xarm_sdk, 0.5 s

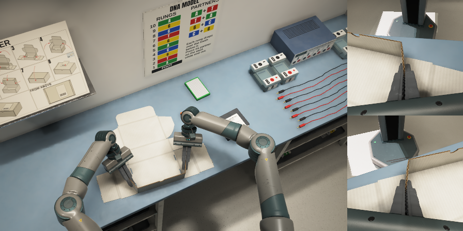R 602 -102 38, -54 23 -81, 38 92 1, 2. L 601 158 37, -54 -24 -81, -39 92 -1, 2. Base. Camera -51 261 1685, 48 -21 -85, -32 -94 5
right.set_servo_cartesian([602.1, -101.9, 37.7, 179.2, -36.3, 158.1])
right.set_gripper_position(16)
left.set_servo_cartesian([601.0, 158.2, 36.7, -179.2, -36.3, -157.4])
left.set_gripper_position(15)
base.move(0.0, 0.0, 0.0)

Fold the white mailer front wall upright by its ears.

right.set_servo_cartesian([588.7, -118.6, 37.6, 180.1, -36.0, 129.9])
right.set_gripper_position(0)
left.set_servo_cartesian([588.0, 174.5, 37.5, -180.2, -35.9, -129.6])
left.set_gripper_position(0)
